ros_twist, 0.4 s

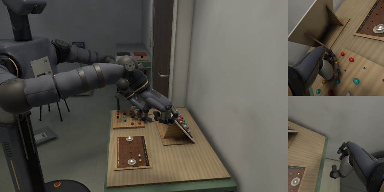R 701 -220 253, 0 0 -100, 100 0 0, 28, tips 16 17 107, 16 77 108, 6 43 74, -10 40 66, -21 39 59. L 538 191 25, 0 0 -100, -99 16 0, 2, tips 18 -34 106, 20 -58 108, 7 -43 68, -9 -40 61, -21 -39 55. Base. Camera 782 -857 625, -19 90 -39, 98 21 1

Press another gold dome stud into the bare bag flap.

right_twist: {linear: {x: 0.000, y: 0.000, z: 0.000}, angular: {x: 0.00, y: 0.00, z: 0.00}}
right_gripper: {position: 0.028}
right_thumb: {thumb_x: 0.000, thumb_y: 0.000, thumb_z: 0.000}
right_index: {index_x: 0.000, index_y: 0.000, index_z: 0.000}
right_middle: {middle_x: 0.000, middle_y: 0.000, middle_z: 0.000}
right_ring: {ring_x: 0.000, ring_y: 0.000, ring_z: 0.000}
right_little: {little_x: 0.000, little_y: 0.000, little_z: 0.000}
left_twist: {linear: {x: 0.011, y: -0.049, z: 0.048}, angular: {x: 0.00, y: 0.00, z: 0.00}}
left_gripper: {position: 0.000}
left_thumb: {thumb_x: 0.000, thumb_y: 0.000, thumb_z: 0.000}
left_index: {index_x: 0.000, index_y: 0.000, index_z: 0.000}
left_middle: {middle_x: 0.000, middle_y: 0.000, middle_z: -0.006}
left_ring: {ring_x: 0.001, ring_y: -0.002, ring_z: -0.006}
left_little: {little_x: -0.001, little_y: -0.003, little_z: -0.006}
cmd_vel: {linear: {x: 0.000, y: 0.000}, angular: {z: 0.000}}
